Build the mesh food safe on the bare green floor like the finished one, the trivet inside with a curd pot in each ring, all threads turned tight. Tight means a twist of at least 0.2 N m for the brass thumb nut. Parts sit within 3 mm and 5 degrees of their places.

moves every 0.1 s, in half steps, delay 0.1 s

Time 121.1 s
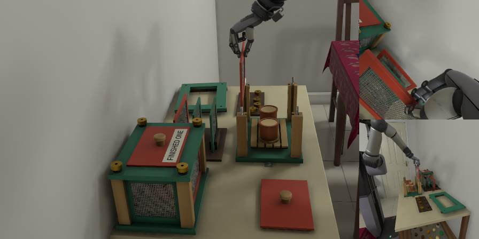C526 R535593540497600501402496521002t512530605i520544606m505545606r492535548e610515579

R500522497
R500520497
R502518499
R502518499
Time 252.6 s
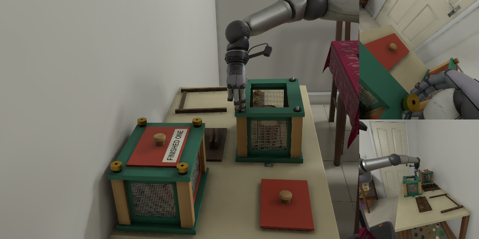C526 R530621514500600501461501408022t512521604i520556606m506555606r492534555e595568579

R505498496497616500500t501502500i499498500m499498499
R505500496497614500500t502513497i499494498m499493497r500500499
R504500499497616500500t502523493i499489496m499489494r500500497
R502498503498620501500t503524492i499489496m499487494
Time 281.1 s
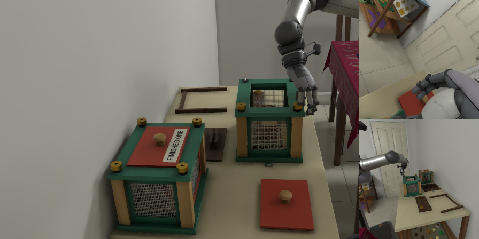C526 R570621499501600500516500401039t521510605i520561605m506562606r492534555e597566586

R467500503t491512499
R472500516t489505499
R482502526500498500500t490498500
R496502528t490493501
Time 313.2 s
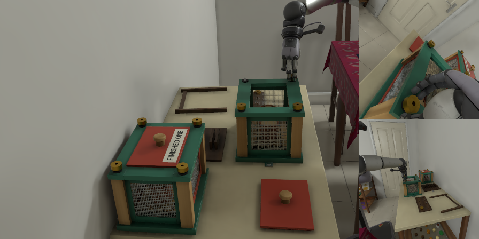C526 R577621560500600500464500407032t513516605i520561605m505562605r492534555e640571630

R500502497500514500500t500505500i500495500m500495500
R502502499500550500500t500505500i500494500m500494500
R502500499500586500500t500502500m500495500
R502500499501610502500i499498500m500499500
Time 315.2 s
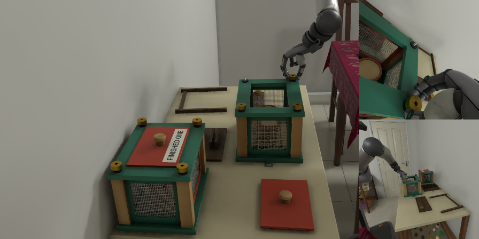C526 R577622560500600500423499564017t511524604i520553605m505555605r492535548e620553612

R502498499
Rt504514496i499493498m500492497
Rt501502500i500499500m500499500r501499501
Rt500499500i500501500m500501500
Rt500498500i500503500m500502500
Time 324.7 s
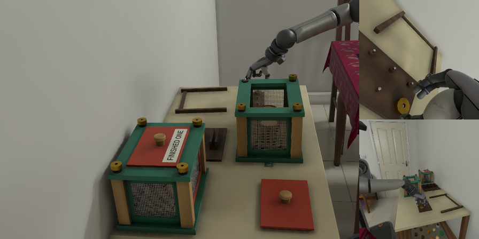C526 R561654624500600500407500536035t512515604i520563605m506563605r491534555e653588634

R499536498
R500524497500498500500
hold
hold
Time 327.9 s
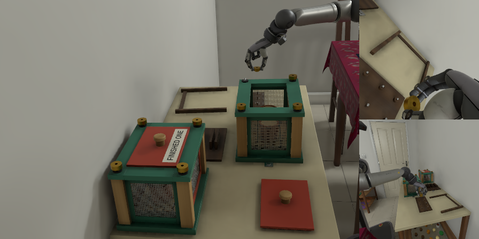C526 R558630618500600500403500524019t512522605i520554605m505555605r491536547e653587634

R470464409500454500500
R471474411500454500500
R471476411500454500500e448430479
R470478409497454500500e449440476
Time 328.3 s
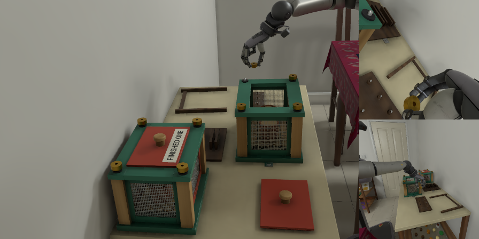C526 R553624603500600501400500497019t512522605i520554605m505555605r491536547e645573631

R470476409497454500500e447440470
R470476409498454501500
R470476409500454500500
R470476409500454500500
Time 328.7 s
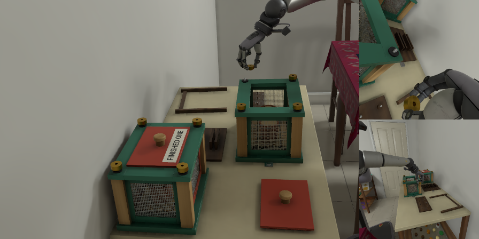C526 R548620589500600500404500473019t512522605i520554605m505555605r491536547e637565627

R471476411500454500500
R474476417498458501500
R477480427498462501500
R484492447498472501500
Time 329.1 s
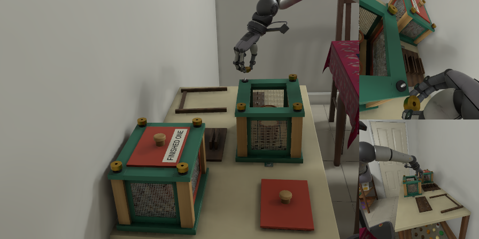C526 R543617574500600501415501448019t512522605i520554605m505555605r491536547e627559620

R491506469500484500500
hold
R501504494
hold
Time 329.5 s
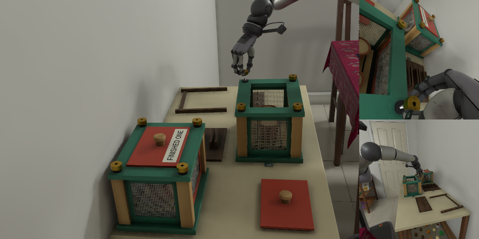C526 R540617567500600500422500438019t512522605i520554605m505555605r491536547e622559617

hold
hold
R502506499
R502514499499498498500
R502518499
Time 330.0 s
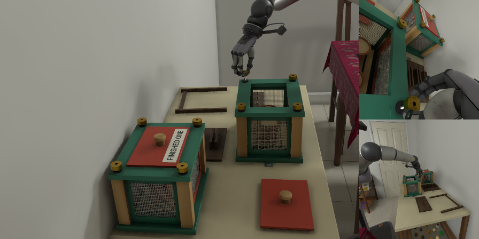C526 R541618567500600500422500437019t512522605i520554605m505555605r491536547e622559617

R500516497
hold
R502504499
hold
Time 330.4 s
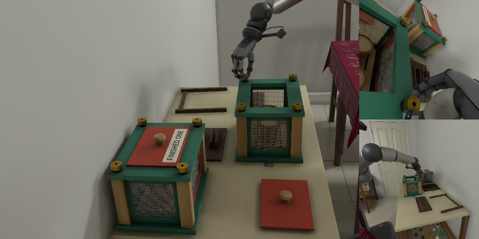C526 R541620567501600500422500437019t512522605i520554605m505554605r491536547e621560617

hold
R502502499501512502500t501511497i499495498m500496499
R499502498501526502500
R499504496501552502500t501512497e504440472
R501504494500576500500e497388424
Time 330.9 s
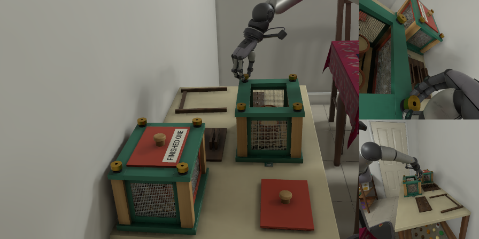C526 R541620567500600500414500448019t512522604i520553605m505554605r491536547e622556615

R500504497500594500500e492352369
R500502500500602500500
R500500503500604500500
R500500503501610502500
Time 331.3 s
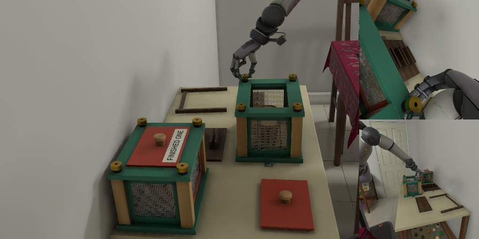C526 R541620567501600500400501495019t510522604i520553605m505555605r491536547e621538599

R500500503501622502500e474472368
R501500502501632502500
R502502499501636502500t503511497
R500502500502608499500t501505499i500498500m500498500
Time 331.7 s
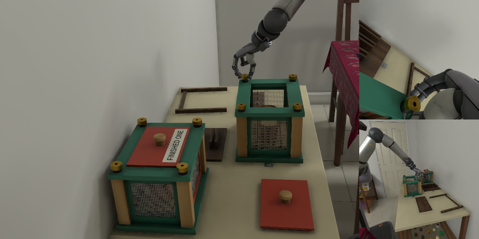C526 R540620567500600499422500563019t511522604i520553605m505555605r491536547e617530576

R498502504502564499500t499500500i500501500m500501500
R486500511500516500500t500499500i500502500m500502500e484516502
R468502517500482500500t500498500i500503500m500503500
R460500513500462500500t501498500i500504500m500504500
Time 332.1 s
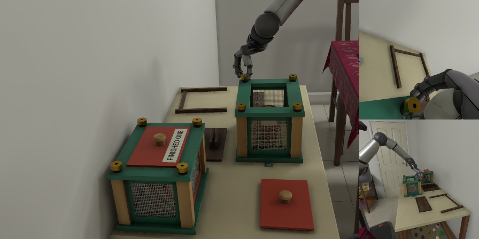C526 R539620568500600500449500586026t510517605i520555605m505556605r491536547e612534566

R463500508500454500500t503502499i500505500m500505500r500499502
R472502506500452500500t504508499i500504500r500499504
R483500511501452502500t503511499i500503500r500499504
R491500515501452502500t500512499r500499505
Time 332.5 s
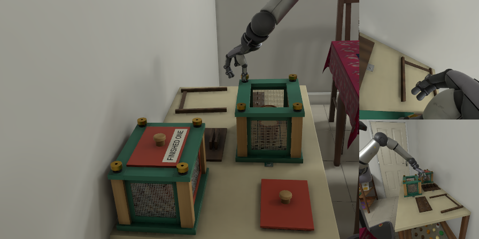C526 R533621570500600500427500568037t516511605i520560605m505561605r491535550e611535573

R499498518501452502500t498511499r500499504e516496551
R508498517500452500500t495508499r500499504
R517498515500452500500t493504499
R524500504500450500500t492499500
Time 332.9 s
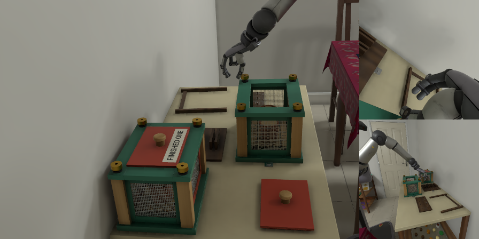C526 R533620572500600500411500547023t516526603i520561605m505561605r491534555e614534581

R528500494500450500500t493495501
R524500482500450500500t495492502
R518500474500452500500t498490502
R507498467501452502500t501489502
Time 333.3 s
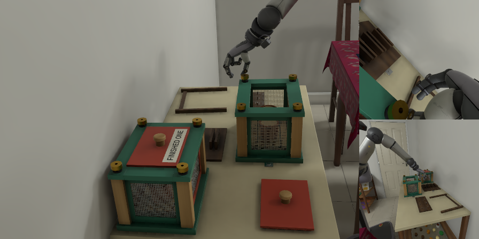C526 R536621571500600500402500520025t507524603i520561605m505561605r491534556e618534588

R502498463500452500500t503490501
R495498461500450500500t506492501
R493498458498450501500t510495501
R491498462498452501500t512501501
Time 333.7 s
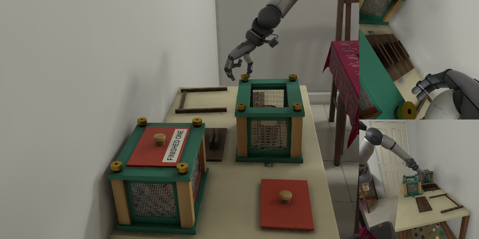C526 R537621567501600500400501492041t504507604i520561605m505561605r491534556e617538595

R490498467498452501500t513507501
R488498479500452503500t510512500
R486498488500452503500t505513500
R486498498500452503500t501510499
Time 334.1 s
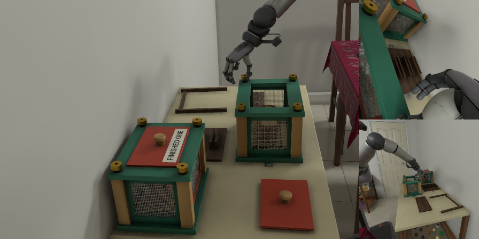C526 R535621562500600500406501465034t519514605i520561605m505561605r491534556e616547603

R486498505500454500500t498507499
R490498510500454500500t496504499
R496498518498454501500t494501500
R506498521498452501500t493498501
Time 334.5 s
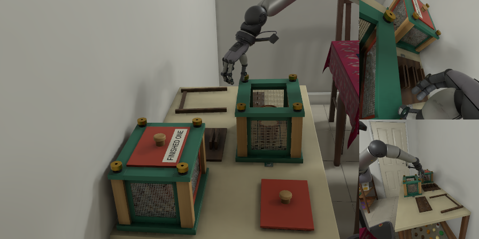C526 R533621562501600500417501444026t521523603i520561605m505561605r491534556e615555608

R517500522500452503500t491495501
R525502513501452502500t491490502
R529502505501452502500t493486502
R534502504500454500500t497484502
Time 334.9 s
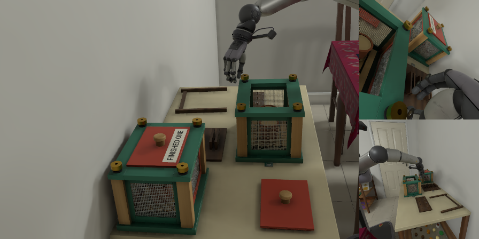C526 R535620565500600500436500424022t510527603i520561605m505561605r491534556e615562612

R537500509500454500500t501486502
R531498511500464500500t504490501
R519496508500478500500t505498501
Rt504504500
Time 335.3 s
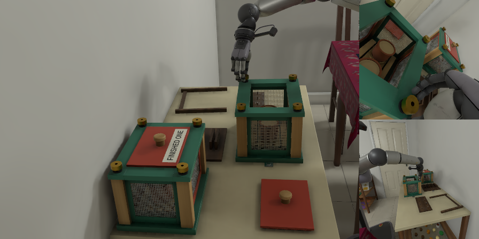C526 R540621567500600500457500410038t510511605i520561605m505561605r491534556e616566614

Rt503506500
hold
hold
R502498483
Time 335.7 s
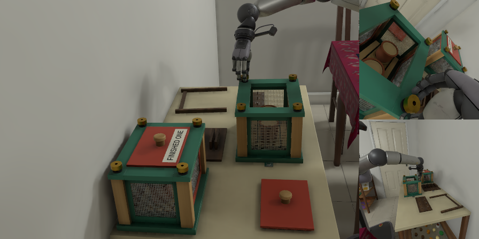C526 R540621567500600500458500409032t513516605i520561605m505561605r491534556e616566614

R502500460
R502500450e487498487
R503498458500498500500t500503499
R497498467t501509499
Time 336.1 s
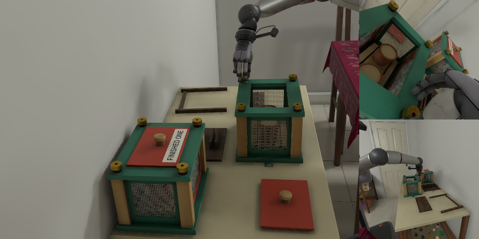C526 R541621563500600500458500409041t513508605i520561605m505561605r491534556e615565613

R486498475t499513499
R478500484t497514499
R471500495t495513498
R469500506t492510498
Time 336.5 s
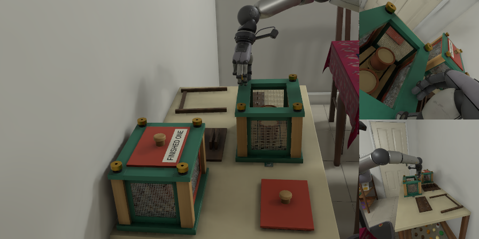C526 R539621559501600500459500409032t519517605i520561605m505561605r491534556e613565611

R473500518501498502500t491505499
R485502527t494499500
R499498528500498500500t496496501
R513498523t499494501
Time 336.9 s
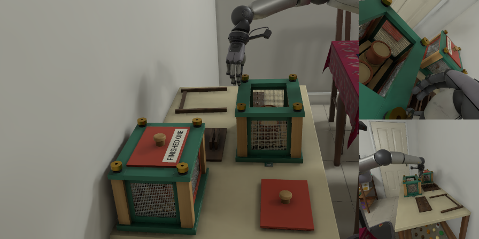C526 R535621563500600500460500409024t509525603i520561605m505561605r491534556e611567609

R521498514t500493501
R524498502t502493501
R525498490500498500500t504492501
R527498482t508493501
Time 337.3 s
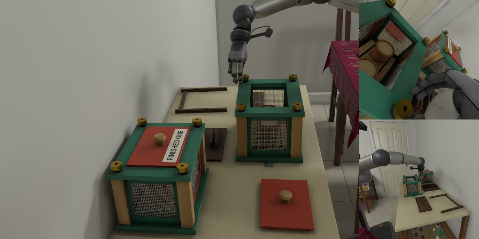C526 R537621564500600500460500408029t504520603i520561605m505561605r491534556e613566611

R527498476t511496501
R522498473t514500502
R514498472t516506501
R502498473t514512501
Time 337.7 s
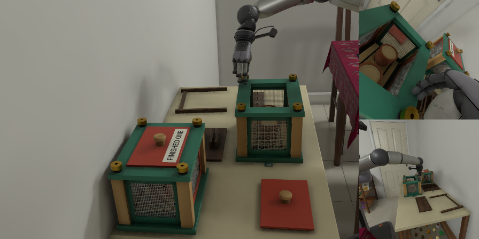C526 R541621562500600500461500408044t513505605i520561605m505561605r491534556e614565612

R490498477500498500500t508515500
R479498486t502513499
R474500495t500509499
R474500505t498505499
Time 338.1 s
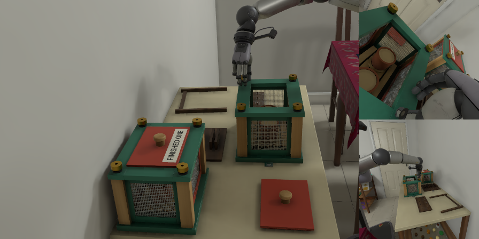C526 R538621559500600500462500408028t522521604i520561605m505561605r491534556e612566610

R479500516t496501500
R488500524t494498500
R498500530t492494501
R509500528500498500500t490490502
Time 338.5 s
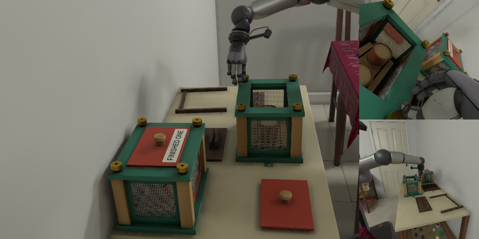C526 R535621561500600500462500408020t521529602i520561605m505561605r491534556e610566608

R519502521t490486502
R526502510t492482503
R530502500t497480503
R529502488t502480503
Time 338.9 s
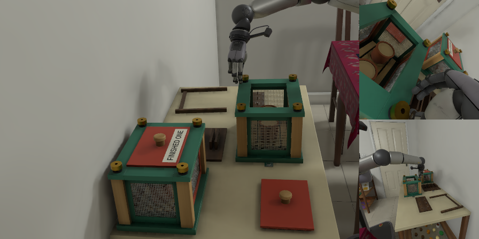C526 R537621564500600500462500407024t504524603i520561605m505561605r491534556e612566610

R527502479500498500500t508486502
R522500476t512493501
R513498475t513501501
R503498478t511508501
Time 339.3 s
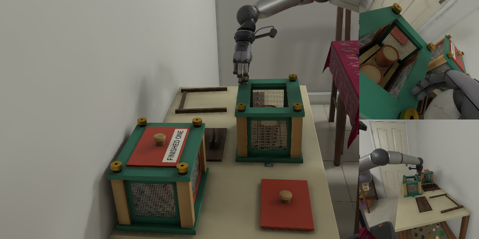C526 R541621562500600500463500407047t510501604i520561605m505561605r491534556e614566612

R491498479t508512500
R482498483t504515500e483508485
R475498491500498500500t500517499
R471498502t497517499
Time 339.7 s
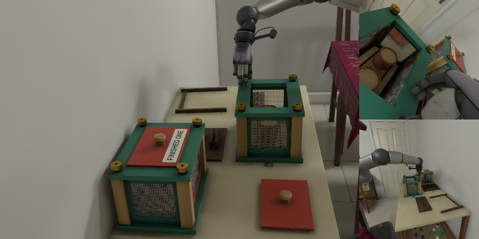C526 R539621559500600500463500407040t522508605i520561605m505561605r491534556e612566611

R473500514t492514499
R480500523t489510499
R493502531t488502500
R509502528t489497501
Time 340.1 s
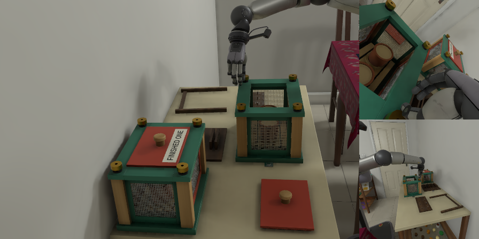C526 R535621562500600500464500407020t517529602i520561605m505561605r491534556e610567609

R519502521500498500500t491492502
R526502518t494488503
R530502522t499485503
R529502521t503485503
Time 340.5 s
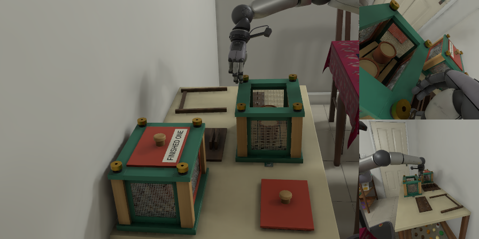C526 R537621565500600500464500407022t505527603i520561605m505561605r491534556e612567611

R523500513t507487502
Rt506496500
Rt504502500
hold
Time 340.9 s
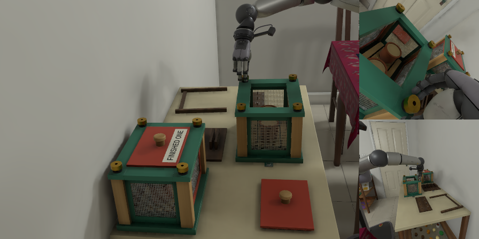C526 R541621567500600500465500406035t511513605i520561605m505561605r491534556e615567614

Rm500499500
R502498499t500506500i500496501m500495500
R502500499t500507500
R502502499500524500500i500495500m500495500
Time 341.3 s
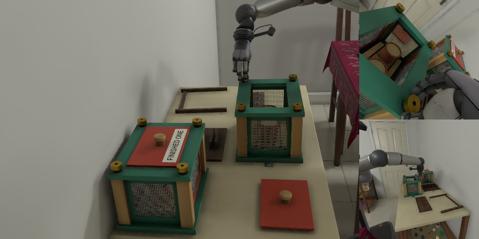C526 R540621567500600500465500406028t512519605i520559606m505559605r491534556e615567614

R502502499501562502500t500506500i500493500m500495500
R502498499501592502500t500500499i500494500m500495500e540462522
R503496498500604500500i500499500m500495500
R501498494498604501500t502511497i499495498m500496498r500500499e520408474
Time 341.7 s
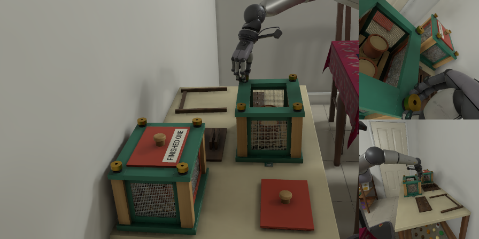C526 R540622567500600501434501425021t512521605i520555606m505554606r491534556e619564616

R501500494498600501500t503521494i498491497m500492496r500500497e507368427
R502498499498598501500t504529490i498488496m499489494
R503496500498598501500
R500496500500598500500r500500498
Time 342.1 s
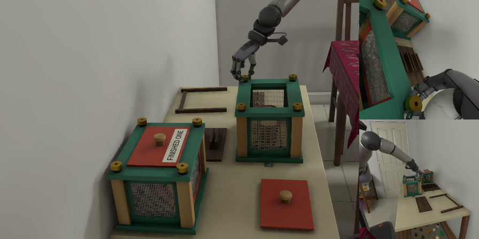C526 R541622567500600500403500475018t511523604i520553605m505554605r491534553e621545607

R500496500500602500500m500488494r500500498
R500496500501608502500i498488495r500500498
R500496500501606502500r500500498
R500496497501592502500
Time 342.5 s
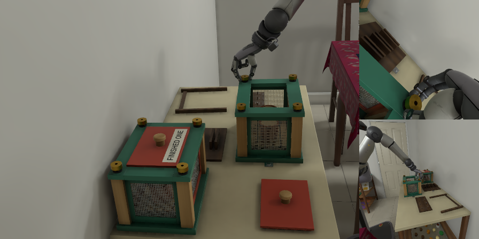C526 R541622567501600500406501535017t511524604i520553605m505554605r491534551e618531583

R500496497501576502500m500488495r500501498e478510446
R502496499501568502500
R502496499500566500500
R502496499500564500500t505526490r500501498
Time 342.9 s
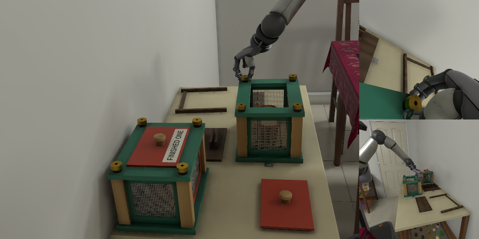C526 R541622567500600500437500578018t511523604i520553605m505554605r491535549e613533569

R500496497500564500500
R502496499500564500500
R502496499500564500500e474530477
R503496498501564502500
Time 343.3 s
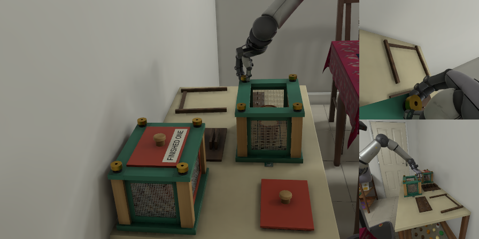C526 R540622567500600500466500594017t510524604i520553605m505554605r491536547e610536565

R503496498501564502500t507526490m499487494r500501500
R503496498500564500500
R503496498500564500500
R503496498500564500500t509526490
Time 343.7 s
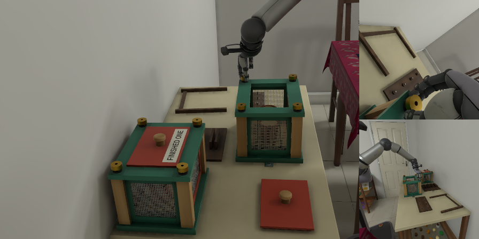C526 R540622567500600500504500600017t509524604i521553605m505555605r491537547e605541561

R503496498500556500500e475542494
R503496498500544500500
R503498498500494500500
hold
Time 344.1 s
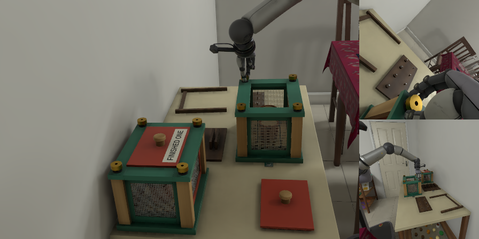C526 R540622568500600500533500595017t509524604i521553605m505555606r491537547e601548559

Rt511526490i497488496m499485493
hold
hold
Rt507521493i498489497m500489495
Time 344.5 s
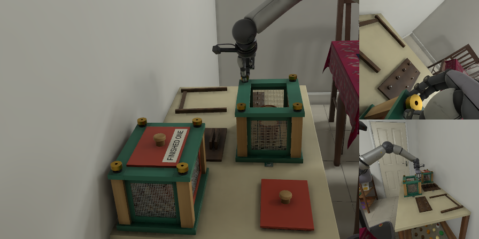C526 R540622567500600500524500597018t511524604i520554605m504555605r491537547e602547559

Rt503508498i499496499m500496498
Rt500499500i500501500m500501500
Rt500498500i500502500m500502500
Rt501497500i500503500m500503500
Rt501496500i500504500m500503500
Rt501494500i500506500m500505500r500498503
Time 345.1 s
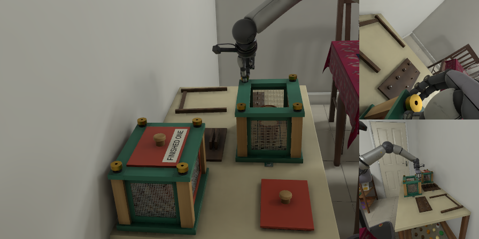C526 R540622567500600500524500597023t510522604i521557606m504558605r491537547e602547559

Rt501496500i499504500m501503500r500499504
Rt501498500r500499504
Rt501500500r500499505
Rt501500500
